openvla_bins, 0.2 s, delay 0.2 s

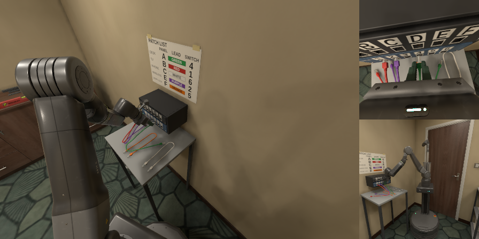R -181 24 849, 40 38 83, 67 50 -55, 12. Base. Head -67 42. Camera 718, 0 -74 -67

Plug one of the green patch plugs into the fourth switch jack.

130 127 127 127 127 129 0 128 128 128 128 128
